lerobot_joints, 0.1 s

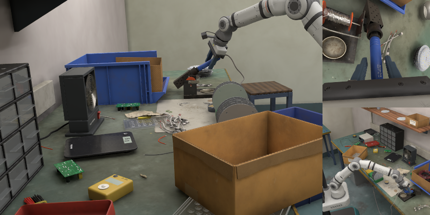R joints 32 39 68 2 40 -70, 715 -397 896, 47 -27 -84, 48 -72 50, 40. Torso joints 296. Camera 250 1390 1201, 36 -89 -27, -93 -36 -5
{"j1.pos": 31.5, "j2.pos": 38.5, "j3.pos": 68.4, "j4.pos": 1.6, "j5.pos": 40.0, "j6.pos": -69.9, "grip.pos": 37, "t1.pos": 295.5}

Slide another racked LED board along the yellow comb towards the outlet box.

{"j1.pos": 31.5, "j2.pos": 38.0, "j3.pos": 68.8, "j4.pos": 1.6, "j5.pos": 40.1, "j6.pos": -69.9, "grip.pos": 37, "t1.pos": 295.6}
